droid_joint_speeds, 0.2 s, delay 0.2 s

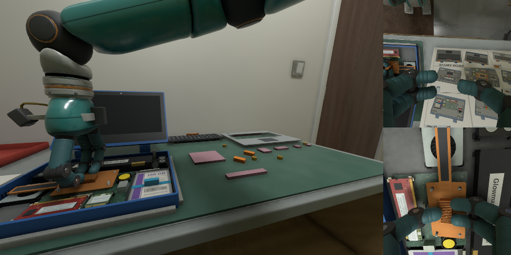R joints 126 21 -94 81 105 -73 83, 449 115 27, -2 1 -100, 100 1 -2, 10, tips 0 -15 130, 12 12 131, -12 12 131. L joints 108 104 -52 119 118 -107 -42, 371 342 248, 0 1 -100, 1 100 1, 24, tips 0 22 129, 12 -20 131, -12 -20 130. Torso joints 401. Base. Camera 188 -24 164, 95 -25 -18, -25 -97 0

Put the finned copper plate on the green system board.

[0.00, 0.00, 0.00, 0.00, 0.00, 0.00, 0.00, 0.93, 0.000, -0.047, 0.027, 0.000, 0.032, 0.013, 0.000, 0.035, 0.015, 0.00, 0.00, 0.00, 0.00, 0.00, 0.00, 0.00, 0.81, 0.000, 0.000, 0.000, 0.000, 0.000, 0.000, 0.000, 0.000, 0.000, 0.000, 0.000, 0.000, 0.00]
